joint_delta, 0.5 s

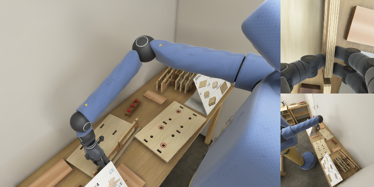R joints 91 -12 -115 84 -65 8 -8, 612 293 97, -8 -2 -100, -97 -25 8, 6, tips 0 -13 176, 15 15 178, -15 15 178. Torso joints 854. Base. Camera 45 472 1083, 56 -49 -67, -70 -72 -5

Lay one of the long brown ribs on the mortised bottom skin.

R498498498490501502493494t500512494i500488495m500489495 B500500500
